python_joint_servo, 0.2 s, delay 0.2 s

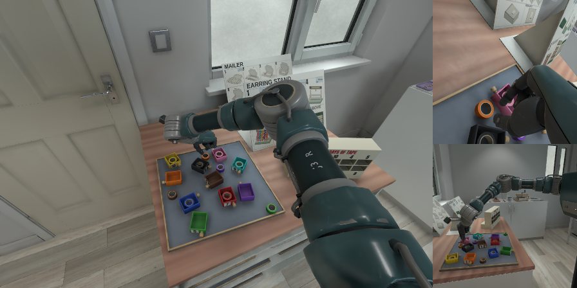R joints 95 24 -122 73 -115 83 -57, 662 -203 892, 3 -9 -100, 41 -91 9, 5, tips 15 32 125, 15 61 126, 6 44 74, -10 40 66, -22 40 59. Torso joints 703. Base. Head -23 42. Camera 132 -35 1431, 68 -28 -68, -39 -92 0
arm.servo_j([1.655, 0.411, -2.129, 1.278, -2.014, 1.449, -0.998])
arm.gripper.move(0.005)
arm.move_thumb(0.015, 0.032, 0.125)
arm.move_index(0.015, 0.061, 0.126)
arm.move_middle(0.006, 0.044, 0.074)
arm.move_ring(-0.010, 0.040, 0.066)
arm.move_little(-0.022, 0.040, 0.059)
torso.move(0.703)
base.move(0.000, 0.000, 0.000)
head.move(-0.395, 0.738)

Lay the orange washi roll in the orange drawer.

arm.servo_j([1.681, 0.508, -2.136, 1.341, -2.076, 1.242, -1.230])
arm.gripper.move(0.004)
arm.move_little(-0.021, 0.040, 0.059)
